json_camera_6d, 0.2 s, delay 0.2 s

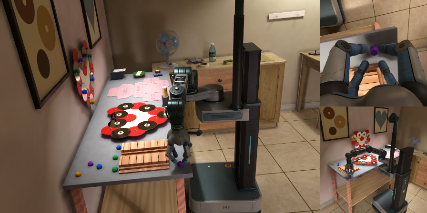R 93 242 1285, 9 91 41, -81 31 -51, 42, tips 0 -31 158, 30 0 157, 0 30 157, -30 0 157. Base. Camera 793, -9 -91 -41
{"arm": {"position": [0.093, 0.242, 1.285], "rotation": [0.586, 0.286, -0.758, -0.806, 0.309, -0.506], "gripper": 0.042, "thumb": [0.000, -0.031, 0.158], "index": [0.030, 0.000, 0.157], "middle": [0.000, 0.030, 0.157], "ring": [-0.030, 0.000, 0.157]}, "base": [0.000, 0.000, 0.000]}

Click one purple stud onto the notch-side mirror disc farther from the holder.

{"arm": {"position": [0.094, 0.259, 1.291], "rotation": [0.584, 0.286, -0.760, -0.807, 0.308, -0.504], "gripper": 0.042, "thumb": [0.000, -0.031, 0.157], "index": [0.031, 0.000, 0.157], "middle": [0.000, 0.030, 0.157], "ring": [-0.031, 0.000, 0.157]}, "base": [0.000, 0.000, 0.000]}
